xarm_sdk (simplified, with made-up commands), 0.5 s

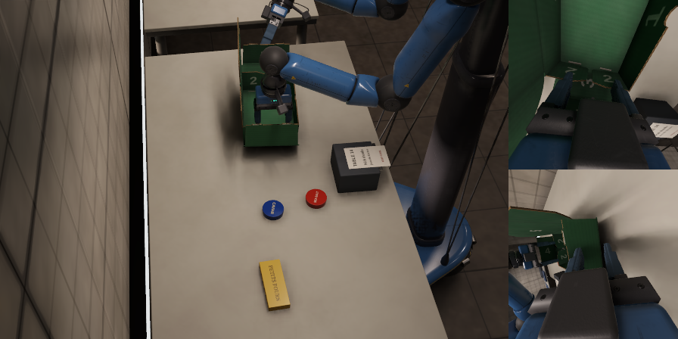R 476 -222 1006, 44 65 -62, 0 -69 -72, 40. L 485 103 988, -1 0 -100, -100 3 1, 74. Base. Camera 650 1415 2299, -6 -66 -75, -100 9 0
right.set_servo_cartesian([476.1, -222.2, 1006.3, -130.7, -18.0, -19.6])
right.set_gripper_position(358)
left.set_servo_cartesian([485.1, 102.8, 987.9, 179.6, 0.1, -91.5])
left.set_gripper_position(668)
base.move(0.0, 0.0, 0.0)

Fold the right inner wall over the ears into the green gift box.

right.set_servo_cartesian([481.7, -168.2, 985.1, -130.8, -17.0, -21.8])
left.set_servo_cartesian([481.8, 103.2, 977.4, 179.9, -0.2, -91.3])
left.set_gripper_position(673)
base.move(-0.1, 0.0, 0.0)
